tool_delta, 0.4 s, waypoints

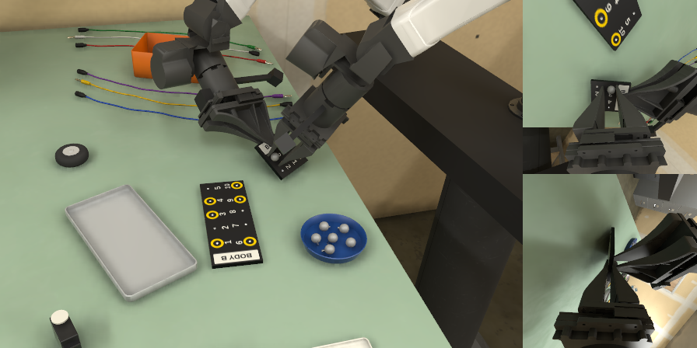R 31 527 786, 45 52 -73, 42 -84 -34, 5. L 42 527 745, -42 84 35, -75 -54 39, 21. Camera 563, 2 60 80, 100 -3 0

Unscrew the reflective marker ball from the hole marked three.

R500500500500500500495 L500503500499500523492
